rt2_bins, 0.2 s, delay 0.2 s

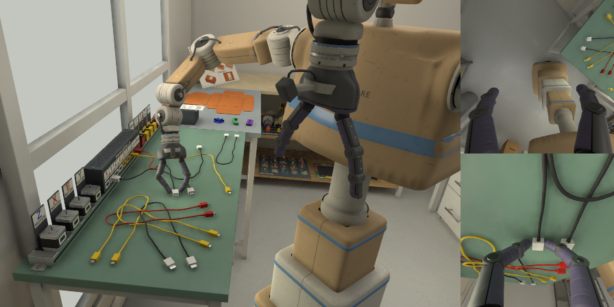R 324 -410 16, 15 42 -90, -95 33 0, 21, tips 0 -18 146, 0 20 146. L 377 161 363, 0 0 -100, 0 -100 0, 126, tips 0 75 146, 0 -74 147. Base. Camera 749 447 583, -54 -73 -42, -81 58 5

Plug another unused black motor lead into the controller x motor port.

0 128 128 128 128 128 129 223 128 130 128 128 128 128 128 128 128 128 128 128 0 128 128 128 128 128 128 128 128 128
